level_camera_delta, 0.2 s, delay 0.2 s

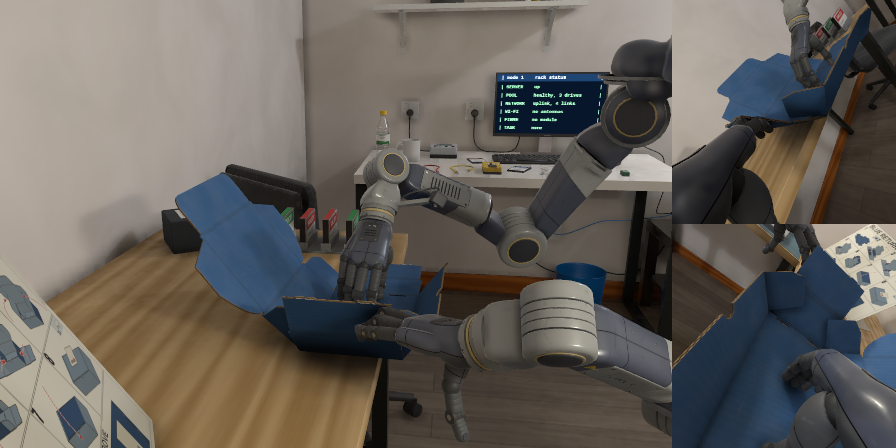R 60 422 990, -2 100 0, -32 -1 -95, 74, tips 12 2 124, 20 92 125, 3 92 124, -12 92 122, -28 93 107. L 89 401 676, -33 92 22, 51 37 -77, 96, tips 15 36 106, 21 -129 107, 3 -131 108, -13 -131 105, -30 -124 85. Base. Camera 1238, 0 27 96, 100 1 0

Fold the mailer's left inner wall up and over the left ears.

R503510499501499498499t503501500i501499500m501500501r500500500 L498486511505494484500t500489509i500512510m500512510r500513510l502511511
